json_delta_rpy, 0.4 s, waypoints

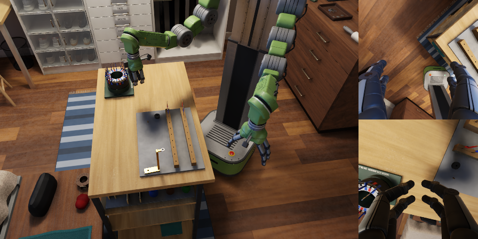R 541 -334 983, 1 1 -100, 45 89 2, 13, tips 18 -15 146, 18 15 147, -18 15 146, -18 -15 147. L 654 347 1038, 0 0 -100, 0 -100 0, 126, tips 18 74 147, 18 -74 147, -18 -74 147, -18 74 147. Base. Camera 1329 492 1908, -55 -39 -74, -58 82 0

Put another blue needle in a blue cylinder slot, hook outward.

{"right": {"position": {"x": 19.1, "y": 111.5, "z": -10.0}, "rotation": {"roll": -0.5, "pitch": 0.2, "yaw": 42.8}, "thumb": {"thumb_x": 0.0, "thumb_y": 0.4, "thumb_z": 0.0}, "index": {"index_x": 0.0, "index_y": -0.3, "index_z": 0.0}, "middle": {"middle_x": 0.0, "middle_y": -0.2, "middle_z": 0.1}, "ring": {"ring_x": 0.0, "ring_y": 0.3, "ring_z": 0.3}}, "left": {"position": {"x": -0.4, "y": -0.1, "z": 0.4}, "rotation": {"roll": 0.1, "pitch": 0.1, "yaw": 0.0}}, "base": {"forward": 0.3, "left": 0.5, "turn_left": 0.0}}
